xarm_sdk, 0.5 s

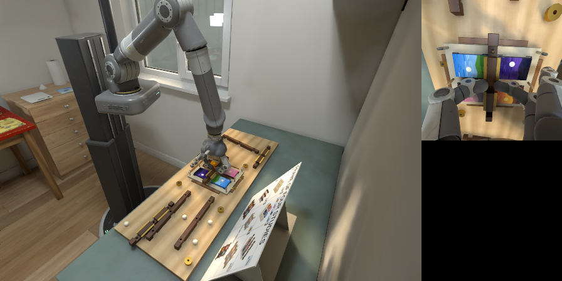R 499 -108 66, 1 0 -100, -93 37 -1, 10, tips 0 -19 158, 30 108 170, 0 14 160, -30 111 168. Base. Camera 622 -885 729, -15 83 -54, 98 19 1
arm.set_servo_cartesian([498.7, -108.3, 66.2, -179.4, 0.3, -111.9])
arm.set_gripper_position(58)
arm.move_thumb(0.0, -19.3, 157.8)
arm.move_index(30.3, 107.8, 170.4)
arm.move_middle(0.0, 14.4, 159.7)
arm.move_ring(-30.3, 110.9, 168.3)
base.move(0.0, 0.0, 0.0)

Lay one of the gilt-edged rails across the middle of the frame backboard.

arm.set_servo_cartesian([498.2, -107.9, 48.4, -179.3, 0.3, -111.9])
arm.set_gripper_position(0)
arm.move_thumb(0.0, -14.2, 154.9)
arm.move_index(30.3, 109.1, 169.7)
arm.move_middle(0.0, 6.6, 155.8)
arm.move_ring(-30.3, 112.8, 167.3)
